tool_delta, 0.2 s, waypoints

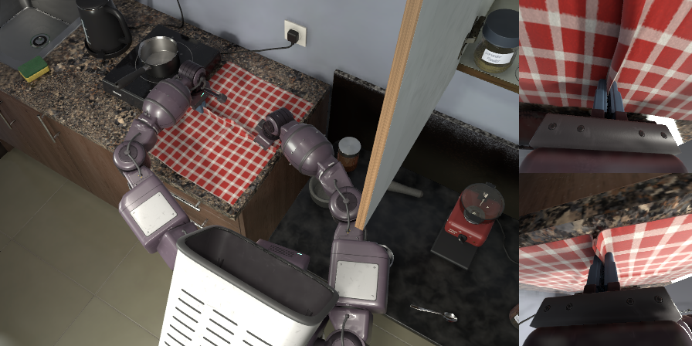R -57 1453 1037, -34 91 24, -57 0 -82, 3. L -278 1459 1195, 0 100 1, -57 1 -82, 3. Camera 2383, -4 85 53, 100 5 0

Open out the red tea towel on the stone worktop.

R501499503500500500498 L500499502500500500497
